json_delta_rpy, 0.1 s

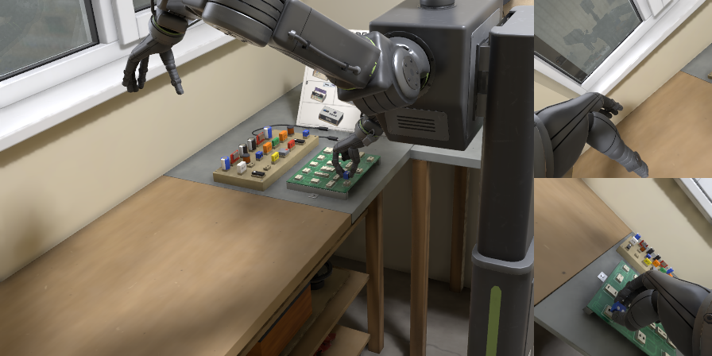R 328 -181 56, 0 0 -100, 100 -1 0, 9, tips 12 28 104, 20 49 105, 5 51 105, -9 35 47, -18 35 43. L 502 267 416, 0 0 -100, -100 0 0, 81, tips 13 10 103, 18 -89 104, 3 -90 105, -11 -90 102, -24 -88 86. Base. Camera -308 1170 796, 49 -75 -44, -86 -51 -9

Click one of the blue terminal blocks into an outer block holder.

{"right": {"position": {"x": 0.1, "y": 0.2, "z": -1.0}, "rotation": {"roll": 0.5, "pitch": -0.2, "yaw": -1.5}, "grip": 0.00}}
